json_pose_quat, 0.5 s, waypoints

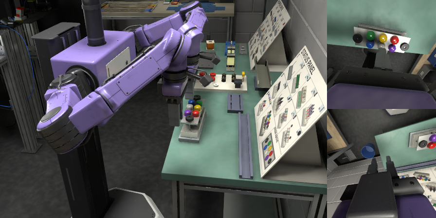R 421 -259 182, 0 0 -100, -6 100 0, 28. L 398 -19 132, 0 0 -100, 7 -100 0, 0. Camera 662 -1039 672, -29 82 -49, 95 31 -4
{"right": {"position": [0.421, -0.259, 0.182], "rotation": [0.000, 0.031, -1.000, -0.001], "gripper": 0.028}, "left": {"position": [0.398, -0.019, 0.132], "rotation": [0.001, 0.999, 0.033, 0.002], "gripper": 0.000}}

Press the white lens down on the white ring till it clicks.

{"left": {"position": [0.399, -0.019, 0.117], "rotation": [-0.001, 0.999, 0.033, 0.002]}}
